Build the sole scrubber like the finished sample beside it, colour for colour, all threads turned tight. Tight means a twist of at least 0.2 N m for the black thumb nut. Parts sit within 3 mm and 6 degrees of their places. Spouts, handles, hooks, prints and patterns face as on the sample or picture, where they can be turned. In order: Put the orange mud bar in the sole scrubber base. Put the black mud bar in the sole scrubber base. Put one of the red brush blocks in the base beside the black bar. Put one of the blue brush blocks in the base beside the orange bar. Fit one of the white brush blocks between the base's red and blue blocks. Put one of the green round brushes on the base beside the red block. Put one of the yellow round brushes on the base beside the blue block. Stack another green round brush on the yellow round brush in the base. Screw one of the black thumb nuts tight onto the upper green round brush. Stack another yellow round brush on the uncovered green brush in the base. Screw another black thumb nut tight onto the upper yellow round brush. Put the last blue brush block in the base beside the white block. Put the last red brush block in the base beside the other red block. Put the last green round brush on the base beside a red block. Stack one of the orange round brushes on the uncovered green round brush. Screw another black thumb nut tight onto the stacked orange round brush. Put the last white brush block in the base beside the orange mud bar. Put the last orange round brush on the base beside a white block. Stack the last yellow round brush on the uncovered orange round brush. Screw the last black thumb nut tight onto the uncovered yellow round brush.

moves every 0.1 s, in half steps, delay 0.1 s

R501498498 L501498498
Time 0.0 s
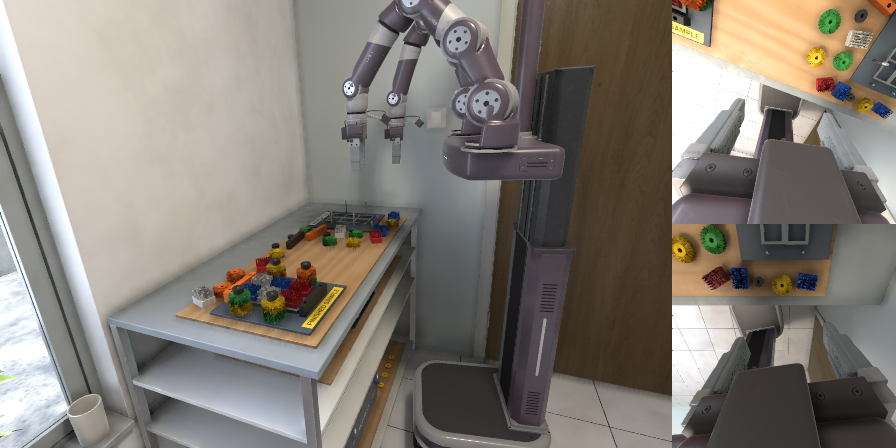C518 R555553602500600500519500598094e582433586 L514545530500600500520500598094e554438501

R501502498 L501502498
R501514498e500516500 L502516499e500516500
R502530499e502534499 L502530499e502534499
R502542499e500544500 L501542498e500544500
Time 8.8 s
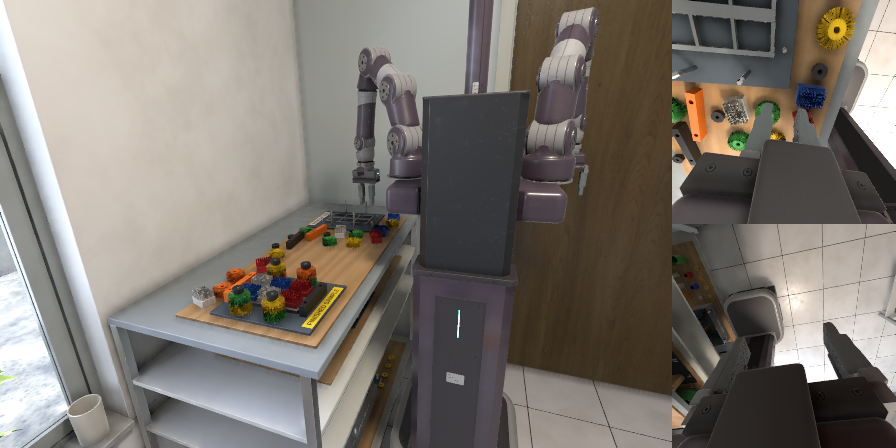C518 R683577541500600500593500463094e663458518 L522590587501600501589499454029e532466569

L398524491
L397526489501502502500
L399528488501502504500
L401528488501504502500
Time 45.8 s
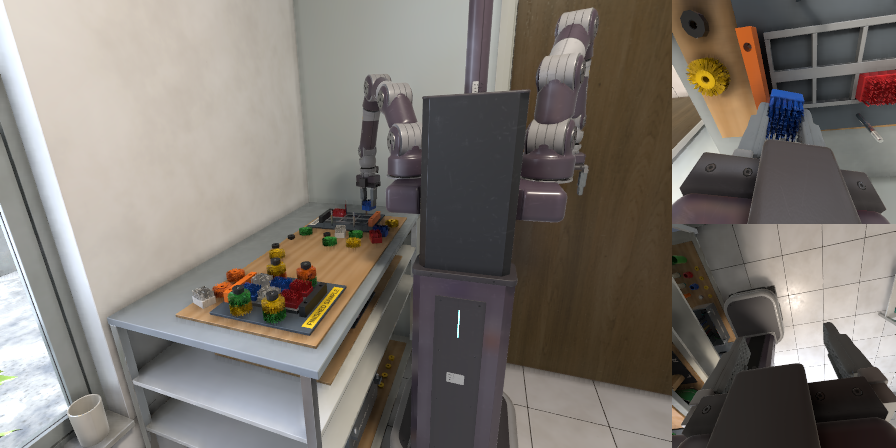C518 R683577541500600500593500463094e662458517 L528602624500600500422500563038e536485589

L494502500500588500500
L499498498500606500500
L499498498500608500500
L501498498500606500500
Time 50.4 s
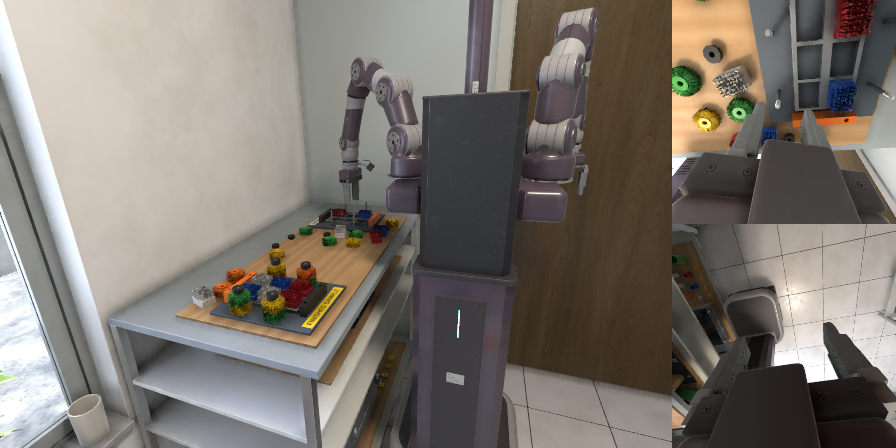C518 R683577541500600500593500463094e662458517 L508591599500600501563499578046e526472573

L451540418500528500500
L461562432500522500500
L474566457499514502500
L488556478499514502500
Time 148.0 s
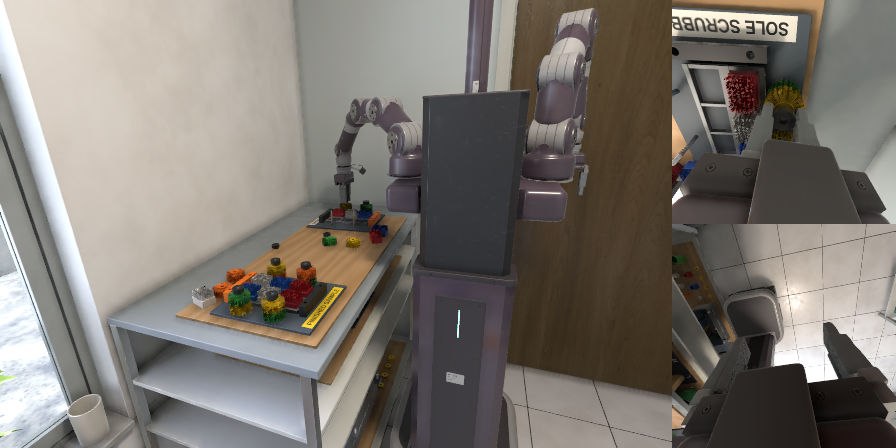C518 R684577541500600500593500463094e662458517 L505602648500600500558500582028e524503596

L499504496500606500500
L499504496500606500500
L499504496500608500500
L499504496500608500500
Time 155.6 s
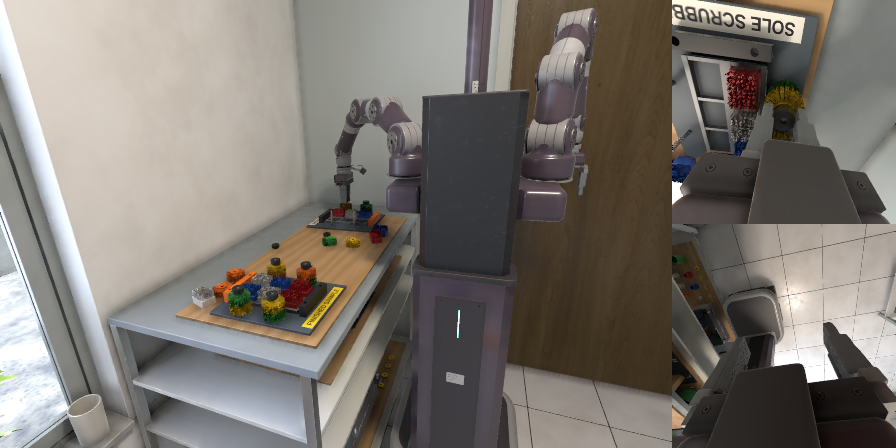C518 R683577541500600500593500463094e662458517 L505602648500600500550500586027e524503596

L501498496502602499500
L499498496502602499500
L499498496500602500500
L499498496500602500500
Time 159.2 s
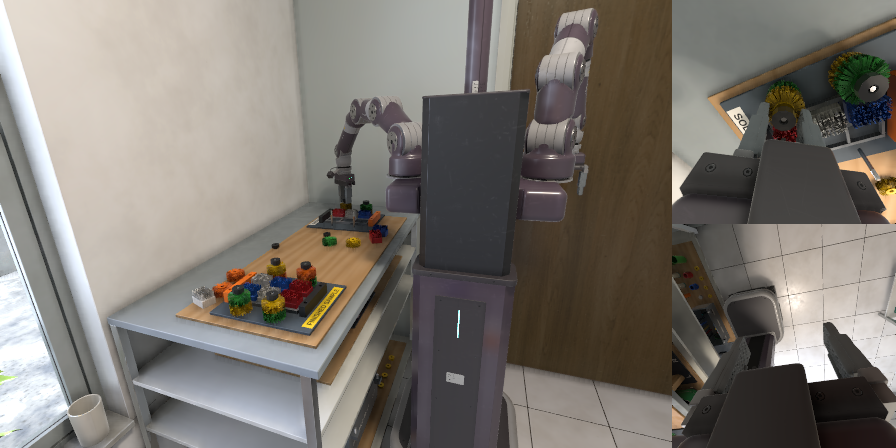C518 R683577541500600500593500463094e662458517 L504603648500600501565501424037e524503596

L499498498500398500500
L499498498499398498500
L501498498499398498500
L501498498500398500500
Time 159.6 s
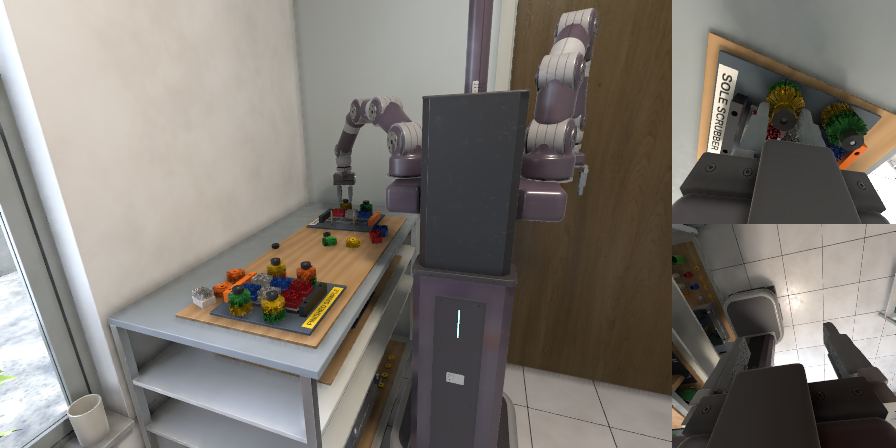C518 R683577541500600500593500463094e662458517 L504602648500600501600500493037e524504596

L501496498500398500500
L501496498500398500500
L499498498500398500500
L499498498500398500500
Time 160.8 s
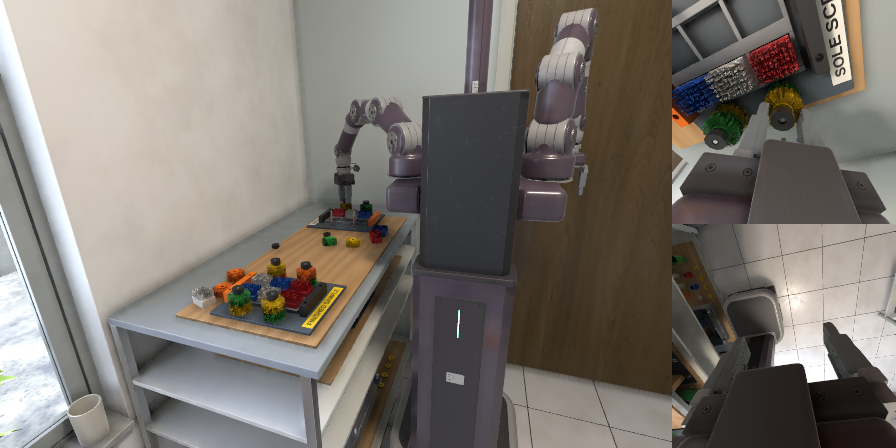C518 R683577541500600500593500463094e662458517 L504602648500600500434500575037e524504596

L501498498501398502500
L501496498502398499500
L499496498502406499500
L499498498500442500500
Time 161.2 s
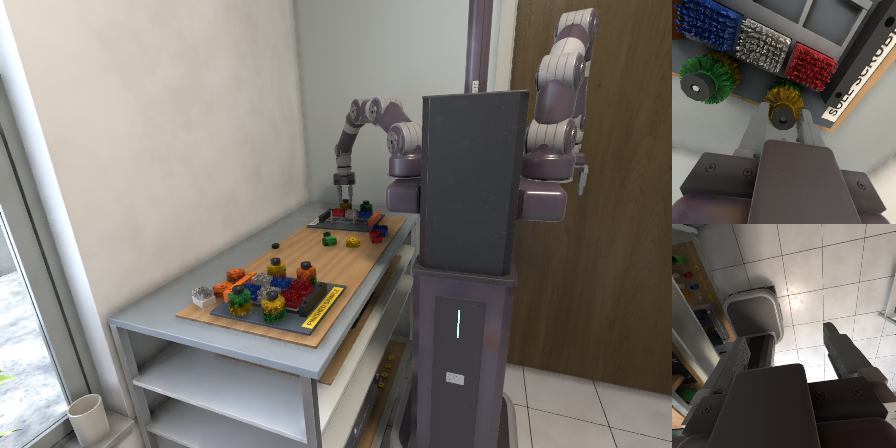C518 R683577541500600500593500463094e662458517 L504602648500600501400500506037e524503596

hold
L501498498500498500500
L501498498500500500463
hold
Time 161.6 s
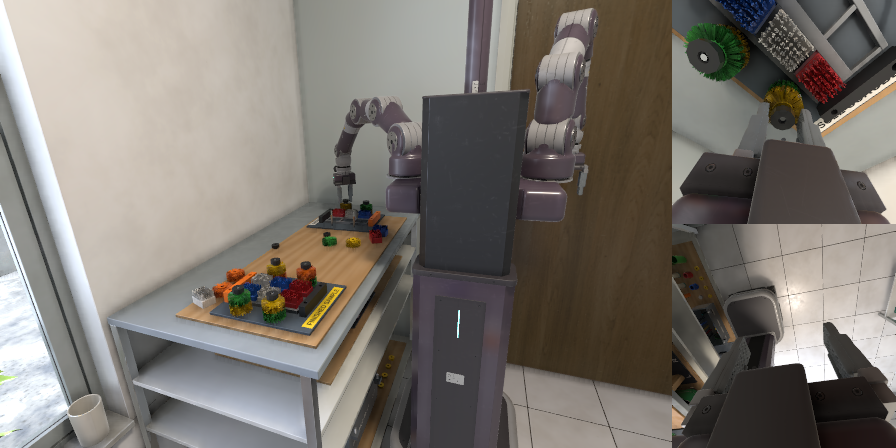C518 R683577541500600500593500463094e662458517 L504602648500600501402500481037e524503596

hold
hold
L499496498500508500500
L499496498501544502500
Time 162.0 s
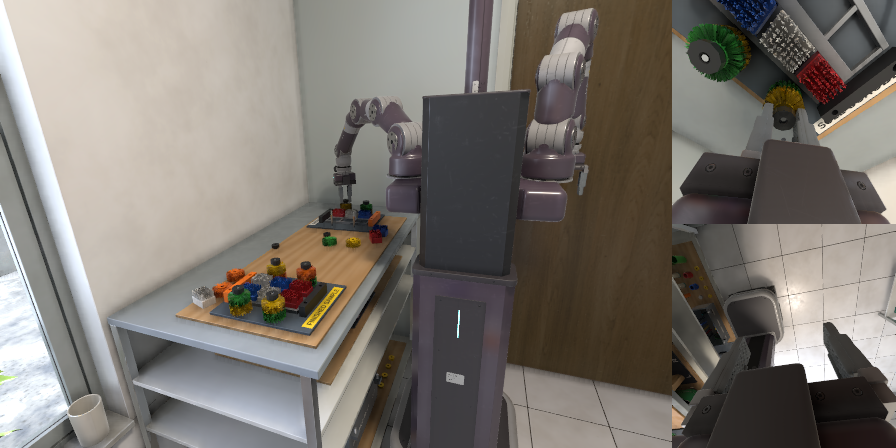C518 R683577541500600500593500463094e662458517 L505602648500600501402501481028e524504596

L499498498501582502500
L499498498500598500500
L499498498500602500500
L499498498502602501500
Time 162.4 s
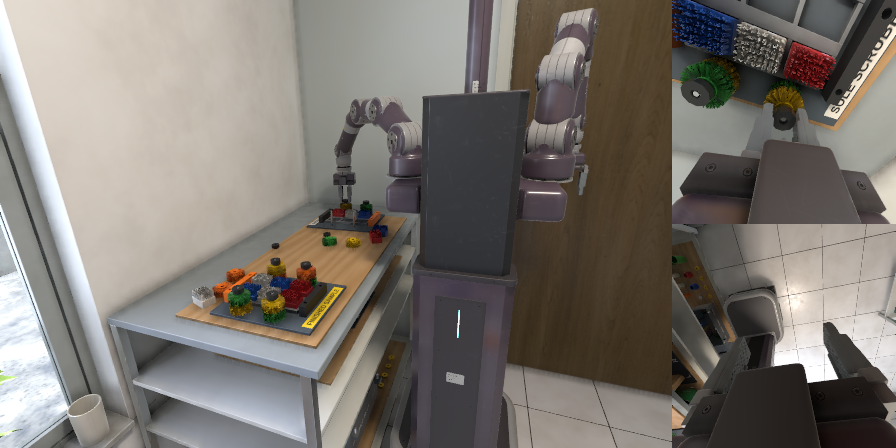C518 R683577541500600500593500463094e662458517 L505602648500600500405500532027e524504596

L499498498502602499500
L499498498500602500500
L499498498502602501500
L499498498502602499500
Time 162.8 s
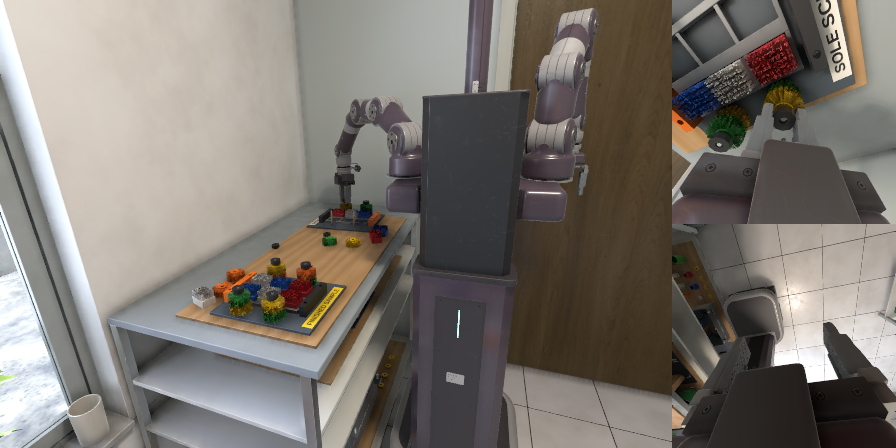C518 R683577541500600500593500463094e662458517 L505602648500600500456500590027e524504596

L499498498502604499500
L499498498502604499500
L499498498502602499500
L499498498502602499500
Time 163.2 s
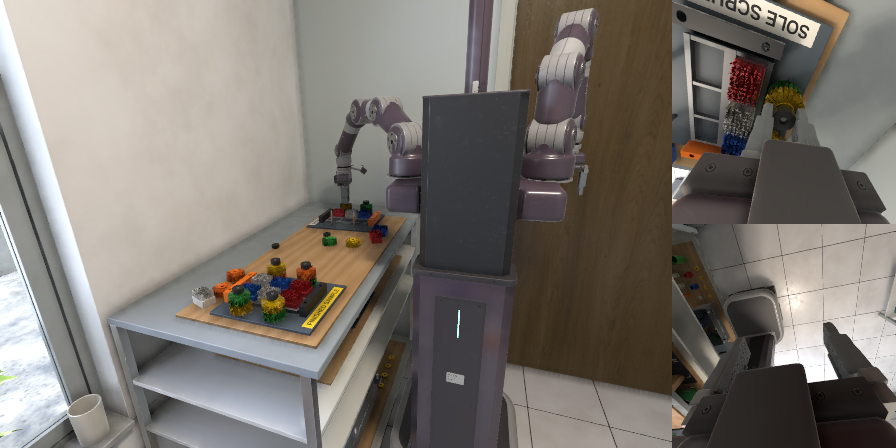C518 R683577541500600500593500463094e662458517 L505602648500600500533500594027e524504596

L499498498502602499500
L499498498502602499500
L499498498500602500500
L499498498500602500500
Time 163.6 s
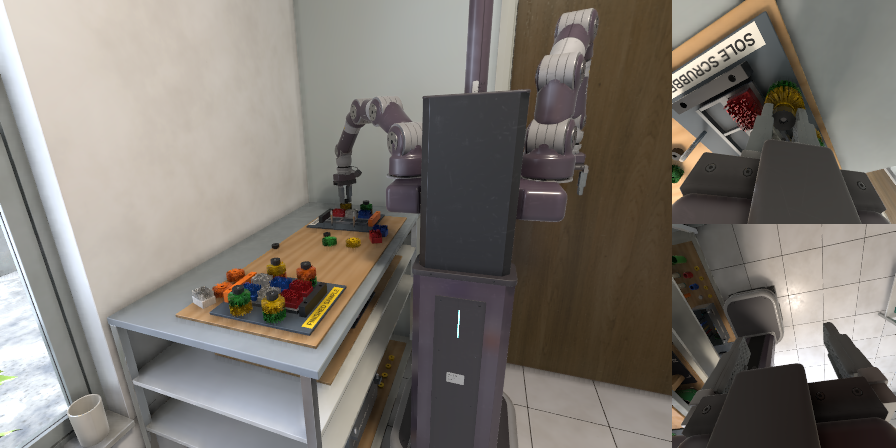C518 R683577541500600500593500463094e662458517 L505603648500600500590500544027e524504596

L499498498500602500500
L499498496500602500500
L499498496500602500500
L499498496500602500500
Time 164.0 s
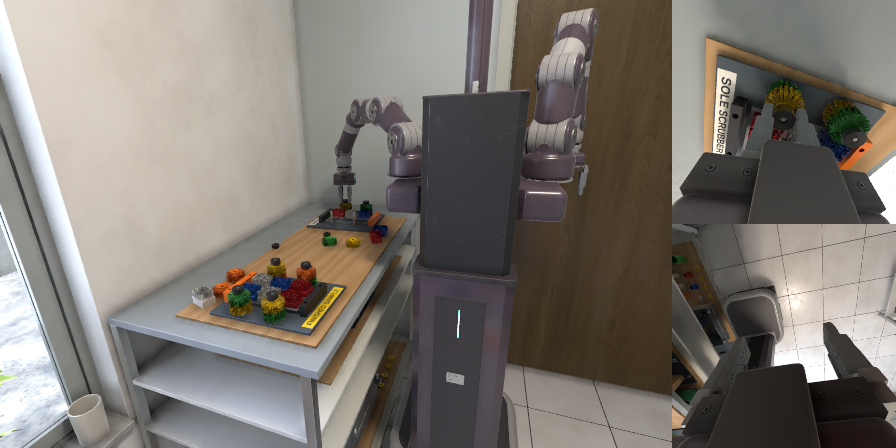C518 R683577541500600500593500463094e662458517 L505603648500600501594501467027e525504596

L499498498500602500500
L499498498500602500500
L499498498500602500500
L499498498500602500500
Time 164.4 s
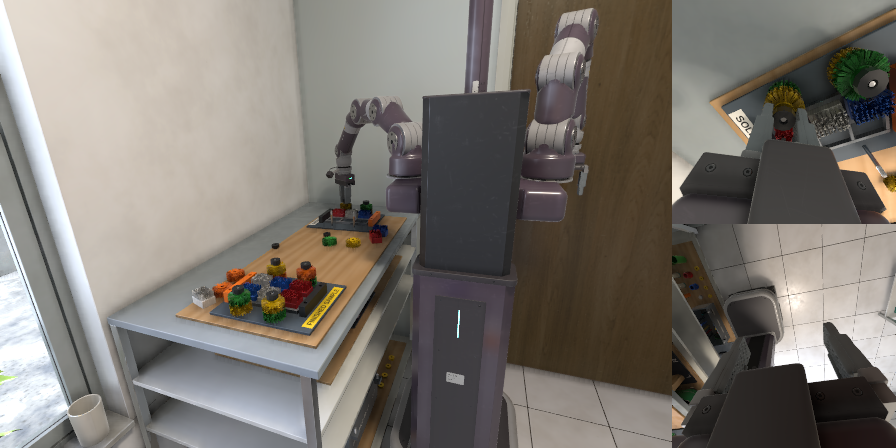C518 R683577541500600500593500463094e662458517 L505603648500600501544501410027e524504596

L499498498500604500500
L499498498500602500500
L499498498500602500500
L499498498500602500500
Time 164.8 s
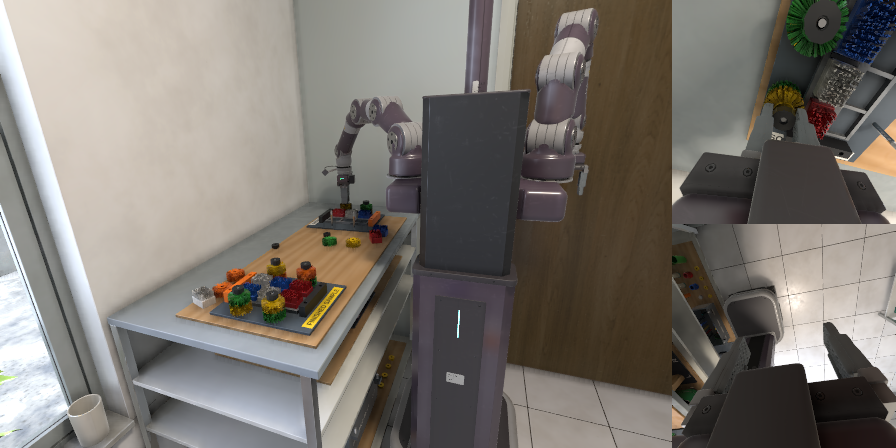C518 R683577541500600500593500463094e662458517 L505603648500600501467501406027e524504596

L499498498500594500500
L499498498500558500500
L499498498500520500500
hold
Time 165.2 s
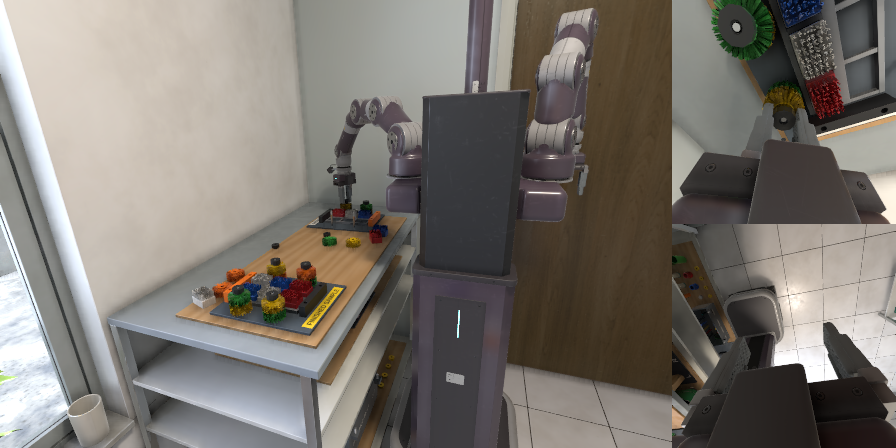C518 R683577541500600500593500463094e662458517 L505603648500600501417501444027e524504596

hold
L499498498500500500510
hold
hold
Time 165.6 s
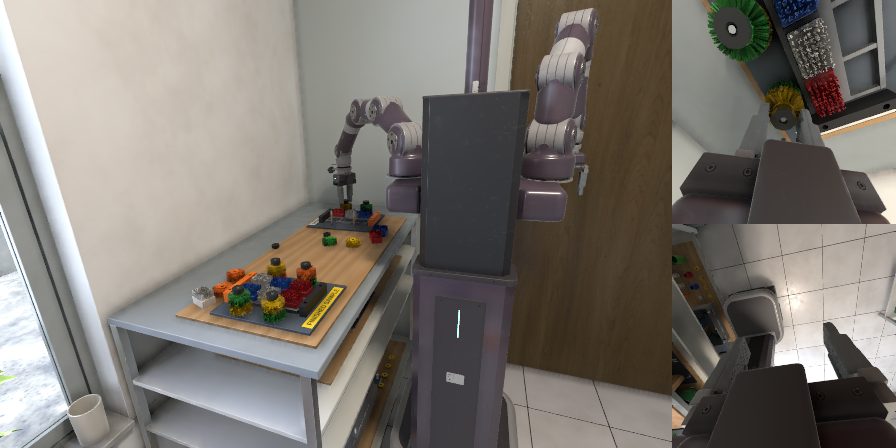C518 R683577541500600500593500463094e662458517 L504603648500600501416501446037e524504596

hold
L501498498500492500500
L501498498500456500500
L501496498500418500500
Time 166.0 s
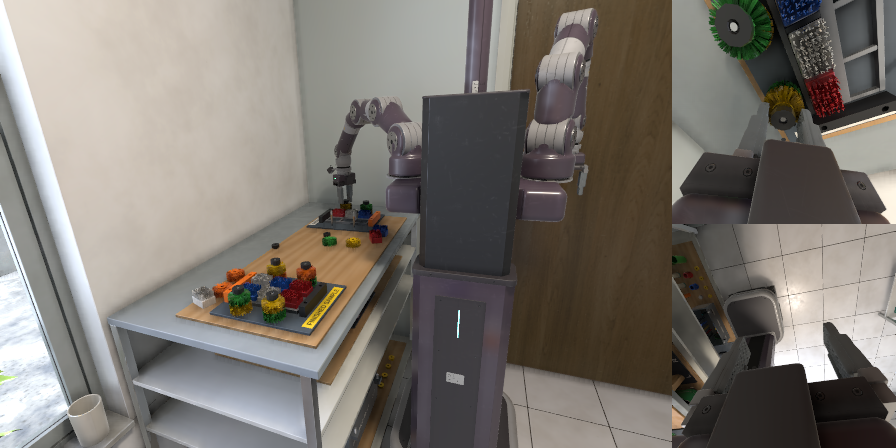C518 R683577541500600500593500463094e662458517 L504603648500600501420501440037e524504596

L501496498500402500500
L501498498500398500500
L499498498500398500500
L499498498500398500500
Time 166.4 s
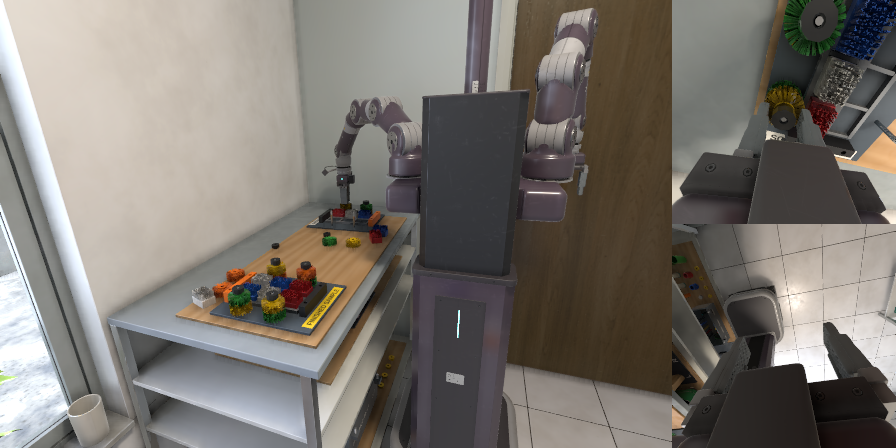C518 R683577541500600500593500463094e662458517 L504603648500600501483501402037e524504596

L501498498500398500500
L501498498500398500500
L501496498500398500500
L501496498500398500500
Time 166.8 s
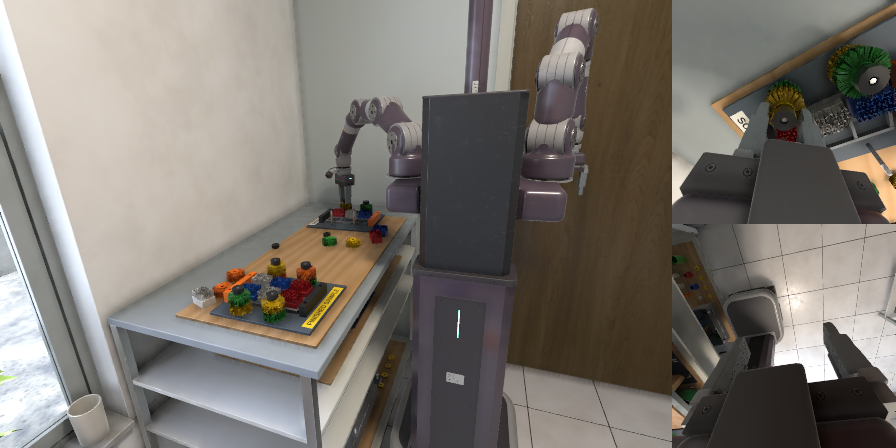C518 R683577541500600500593500463094e662458517 L504603648500600501557501418037e524504596

L501498496500398500500
L501498496500398500500
L501498498499398498500
L501498498499398498500
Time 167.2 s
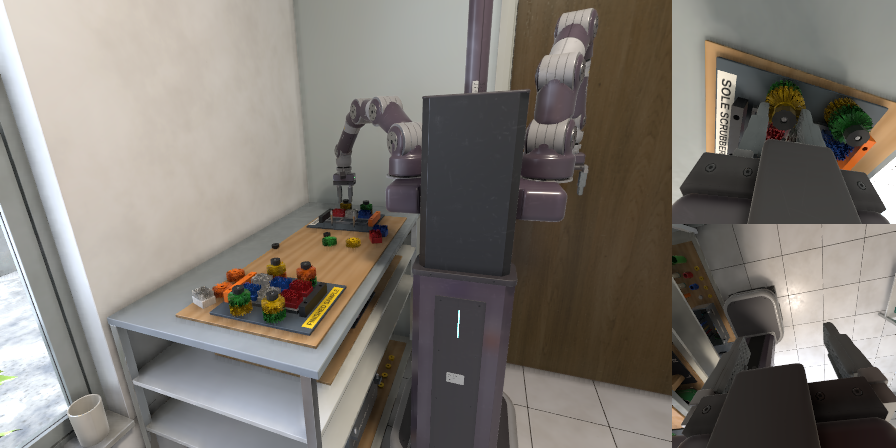C518 R683577541500600500593500463094e662458517 L504603648500600501599500483037e524504596

L499496498500398500500
L499496498500398500500
L501498498500398500500
L501498498500398500500
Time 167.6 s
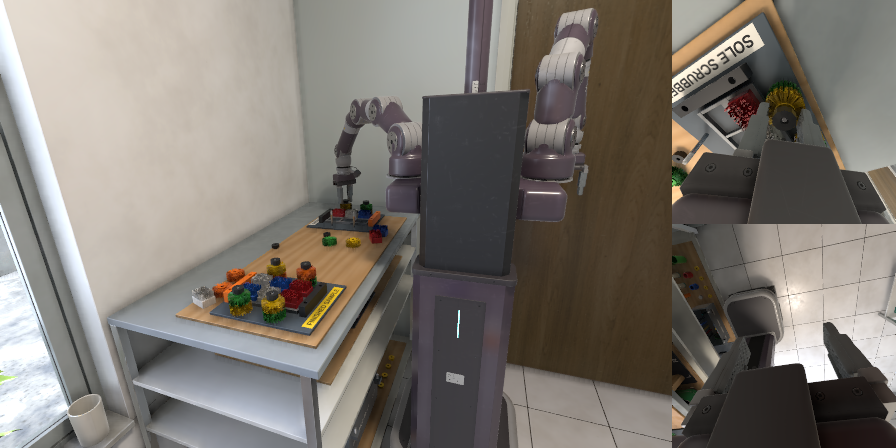C518 R683577541500600500593500463094e662458517 L504603648500600501582499558037e524504596

L501498498500398500500
L499496498500398500500
L499496498500398500500
L501498498500398500500
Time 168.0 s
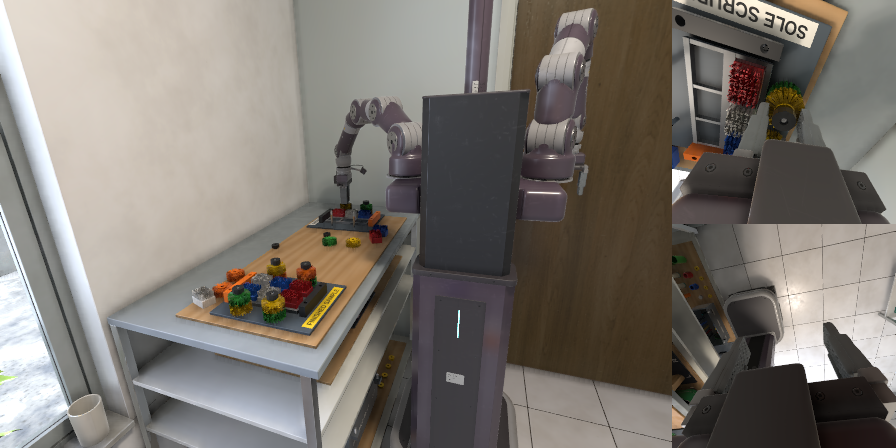C518 R683577541500600500593500463094e662458517 L504603648500600500517500599037e524504596

L501498498500398500500
L501498498500398500500
L501496498502398499500
L501496498501398502500
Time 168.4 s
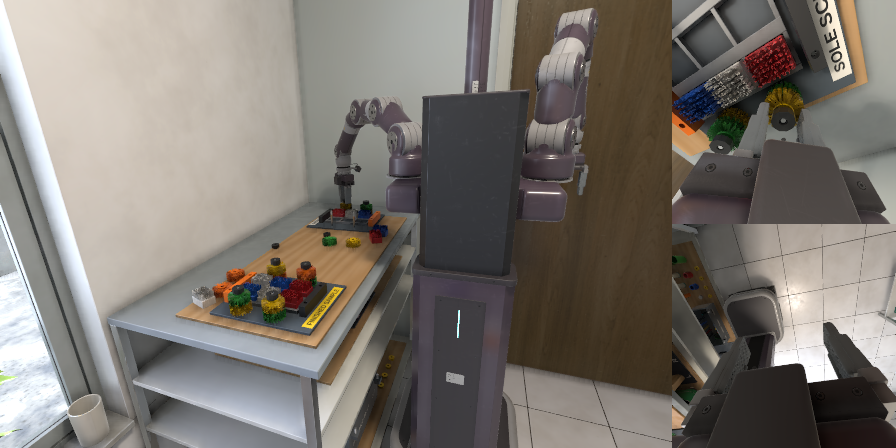C518 R683577541500600500593500463094e662458517 L504603648500600500442500581037e524504596

L499498498500398500500
L500498500500398500500
L499498498500398500500
L501498498500406500500
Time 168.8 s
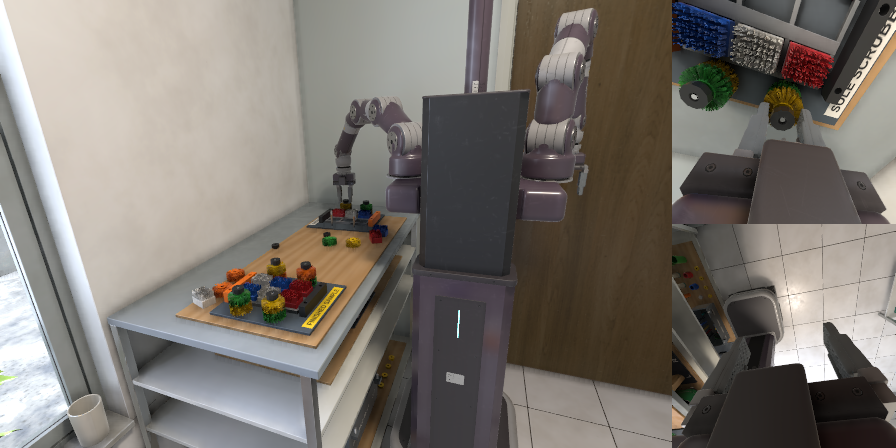C518 R683577541500600500593500463094e662458517 L504603648500600501400500506037e524504596

L501496498500442500500
hold
L501498498501498502500
L501498498501500502462
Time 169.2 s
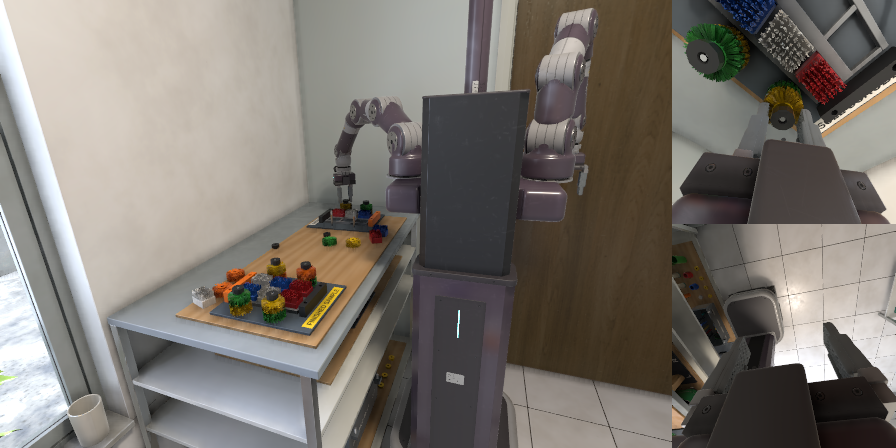C518 R683577541500600500593500463094e662458517 L504603648500600501402500481037e524504596

hold
hold
hold
L499496498500508500500
L499496498500544500500
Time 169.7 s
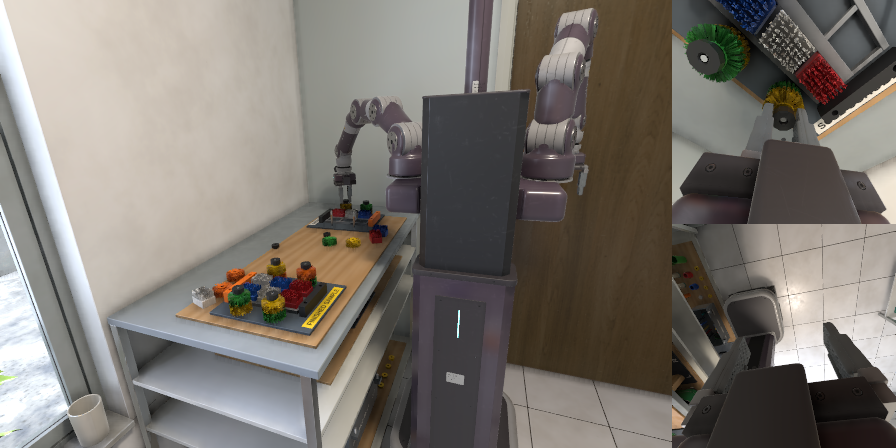C518 R683577541500600500593500463094e662458517 L505603648500600501402500481028e524504596

L499496498500582500500
L499496498500598500500
L499496498500602500500
L499496498500602500500
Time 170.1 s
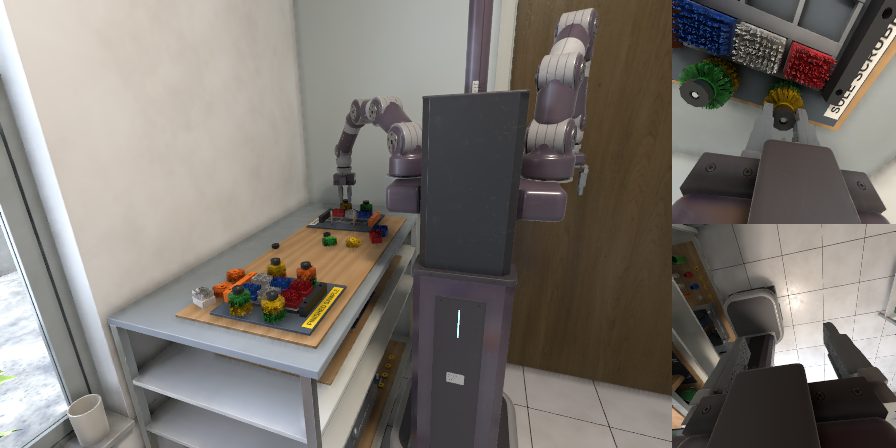C518 R683577541500600500593500463094e662458517 L505603648500600501405500532028e524504596

L499496498500602500500
L499498498500602500500
L499498498500602500500
L499498498500602500500
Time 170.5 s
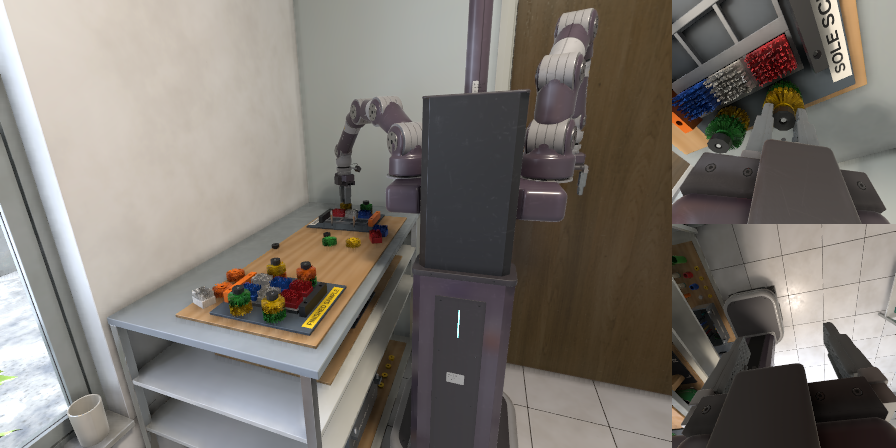C518 R683577541500600500593500463094e662458517 L505603648500600501456499590028e524504596

L499498496500602500500
L499498496500604500500
L499498496500602500500
L499498496500602500500
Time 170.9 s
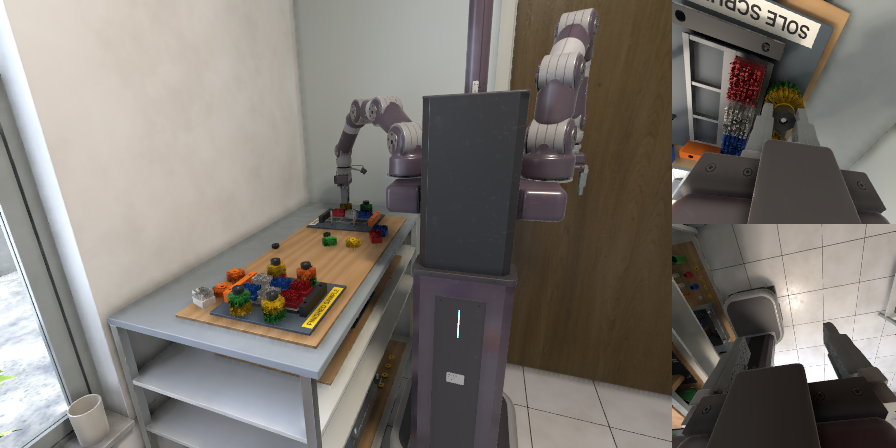C518 R683577541500600500593500463094e662458517 L505603648500600501533499594028e524504596

L499498496500602500500
L499498496500602500500
L499498496500602500500
L499498496500602500500
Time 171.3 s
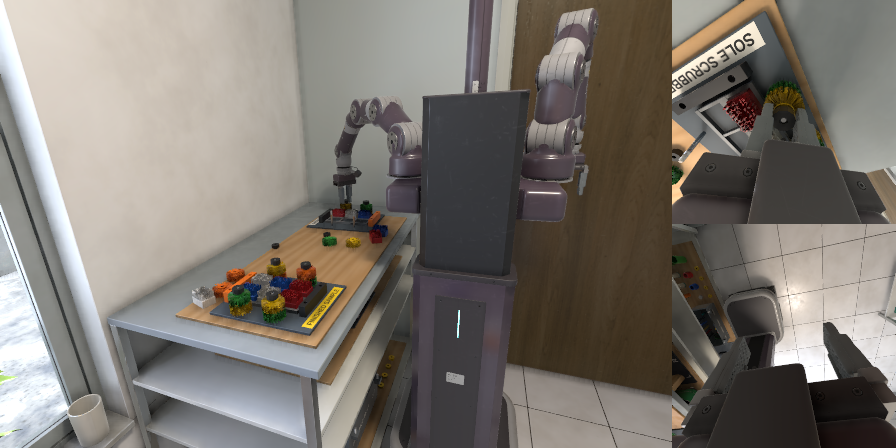C518 R683577541500600500593500463094e662458517 L505603648500600501590500544028e524504596

L499498496500602500500
L499498496500602500500
L499498496500602500500
L499498496500602500500
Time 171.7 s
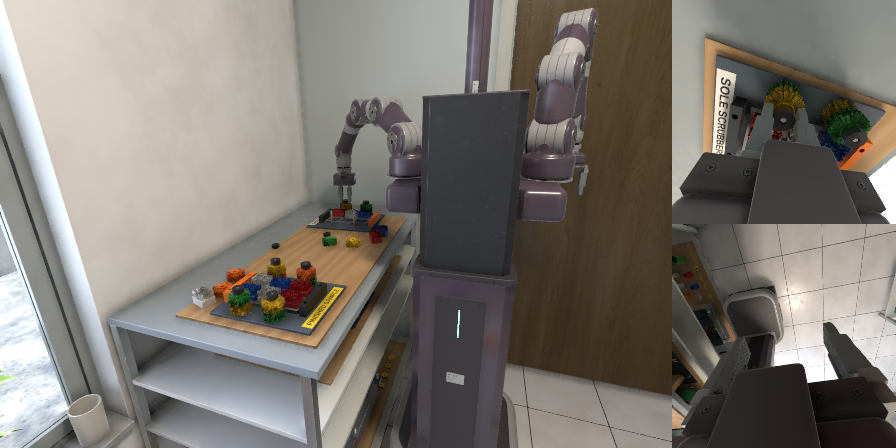C518 R683577541500600500593500463094e662458517 L505603648500600501594500467028e524504596

L499498496500602500500
L499498496500602500500
L499498496500602500500
L499498496500602500500
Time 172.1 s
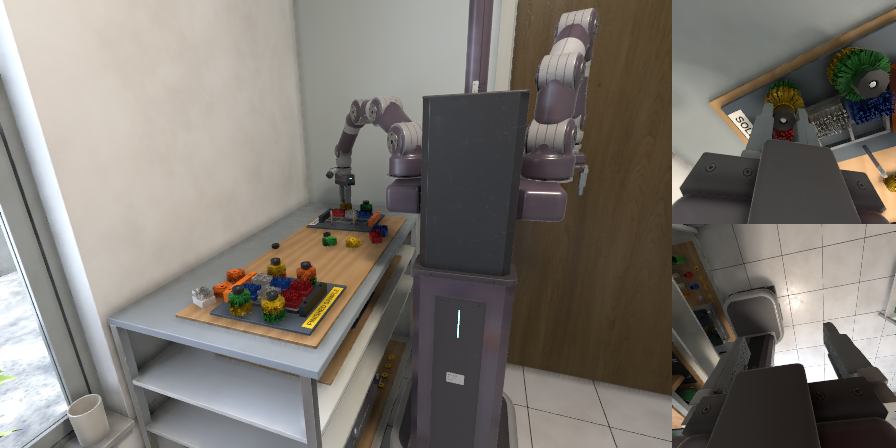C518 R683577541500600500593500463094e662458517 L505603648500600501544500410028e524504596

L499498498500602500500
L499498498500602500500
L499498498500602500500
L499498498500602500500
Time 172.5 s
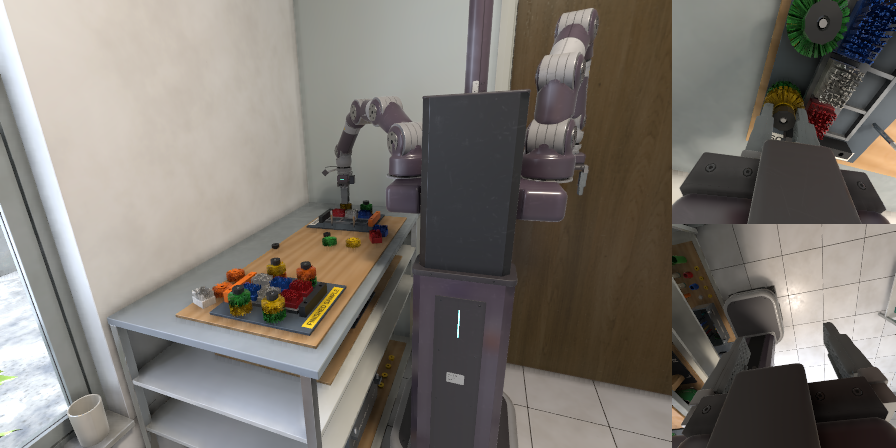C518 R683577541500600500593500463094e662458517 L505603648500600501467500406028e524504596

L499498498500596500500
L499498498500558500500
L499498498500520500500
hold
